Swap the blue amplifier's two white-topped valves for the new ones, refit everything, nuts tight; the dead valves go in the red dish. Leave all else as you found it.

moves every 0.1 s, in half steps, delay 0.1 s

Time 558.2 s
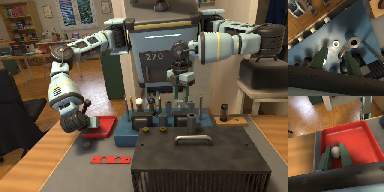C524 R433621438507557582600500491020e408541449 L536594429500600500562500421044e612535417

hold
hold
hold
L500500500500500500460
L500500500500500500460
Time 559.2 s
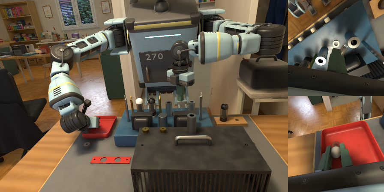C524 R433621438507557582600500491020e408541449 L536594429500600500562500421000e612535417

L500510500
L500518500
L499522498
L499522498
L500520500
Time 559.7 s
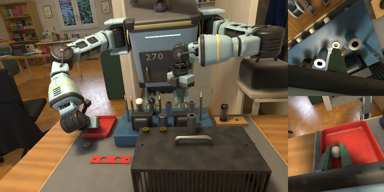C524 R433621438507557582600500491020e408541449 L536597429500600500562500421000e612537417

L500518500
L500512500
hold
hold
L500506500
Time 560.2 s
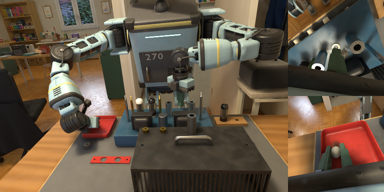C524 R433621438507557582600500491020e408541449 L536601429500600500562500421000e612539418

L500512500
hold
hold
hold
L498488499
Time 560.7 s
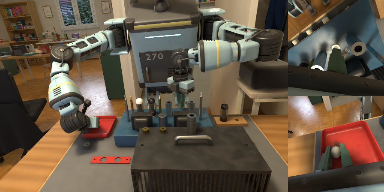C524 R433621438507557582600500491020e408541449 L536602429500600500562500421000e612540418

L498474499
L500460500e497470497
L500454500
L498460499
L500472500
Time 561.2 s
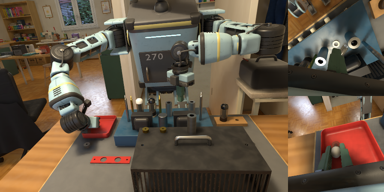C524 R433621438507557582600500491020e408541449 L536594429500600500562500421000e612535417

L500486500
hold
hold
hold
R500500500500500500500 L500500500
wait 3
R500500500500500500524 L500500500500500500532
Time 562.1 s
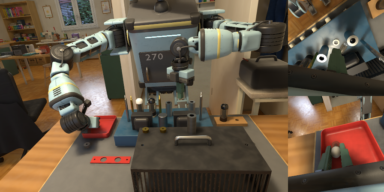C524 R433621438507557582600500491020e408541449 L536591429500600500562500421000e612533417

hold
hold
hold
hold
hold
